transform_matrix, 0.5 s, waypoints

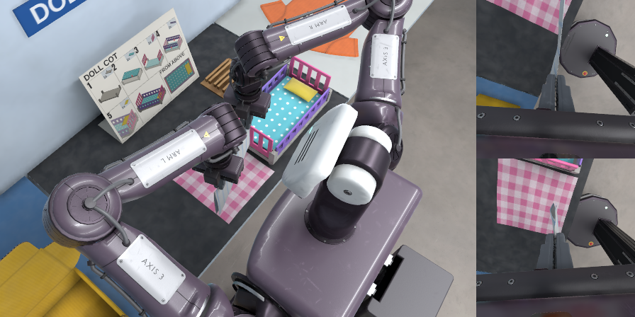R 392 -243 337, 0 1 -100, -95 -30 0, 2. L 335 -56 338, -1 0 -100, -96 -30 1, 2. Base. Camera 33 268 1203, 31 -41 -86, -79 -61 0
right matrix: 0.302 -0.953 -0.005 0.392 -0.953 -0.302 0.005 -0.243 -0.006 0.003 -1.000 0.337; gripper: 0.002
left matrix: 0.296 -0.955 -0.006 0.335 -0.955 -0.296 -0.004 -0.056 0.003 0.007 -1.000 0.338; gripper: 0.002
base: 0.000 0.000 0.000

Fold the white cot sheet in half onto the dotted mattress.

right matrix: 0.301 -0.954 -0.004 0.389 -0.954 -0.301 0.004 -0.244 -0.005 0.003 -1.000 0.337; gripper: 0.005
left matrix: 0.295 -0.956 -0.004 0.333 -0.956 -0.295 -0.003 -0.056 0.001 0.004 -1.000 0.338; gripper: 0.000
